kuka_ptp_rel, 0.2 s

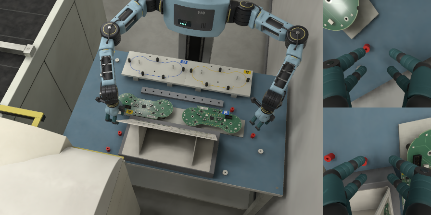R joints 87 33 -96 54 92 -82 -149, 610 -281 97, 0 -2 -100, -99 17 0, 38, tips 18 -27 131, 19 27 131, -19 27 131, -19 -27 131. L joints 105 67 -120 88 97 -74 -21, 492 413 97, 0 0 -100, -77 64 0, 38, tips 18 27 130, 19 -27 131, -19 -27 131, -19 27 131. Torso joints 739. Base. Camera 1314 156 1526, -49 -14 -86, -23 97 -3

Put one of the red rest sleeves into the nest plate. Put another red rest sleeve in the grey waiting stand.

R: PTP_REL {A1 0.13, A2 0.34, A3 -0.02, A4 0.72, A5 -0.07, A6 -0.01, A7 0.39}
R: GRIP(38.6)
L: PTP_REL {A1 0.14, A2 0.34, A3 -0.01, A4 0.35, A5 -0.13, A6 -0.03, A7 0.04}
L: GRIP(38.9)
SET_base({forward 30.7, left 0.3, turn_left -0.02})
